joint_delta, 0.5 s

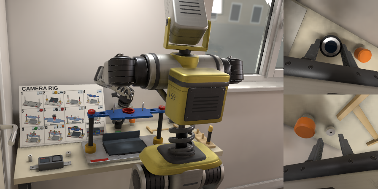R joints 69 32 -100 40 -67 50 123, 594 -283 49, 20 28 -94, -82 57 0, 40. L joints 74 1 -114 45 -107 54 -107, 592 57 46, 33 9 -94, 26 -97 0, 52. Torso joints 477. Base. Camera -772 477 668, 88 -36 -30, -35 -93 8

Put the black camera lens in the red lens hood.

R500501500502500499501500 L583561507659497564579490 B500500500
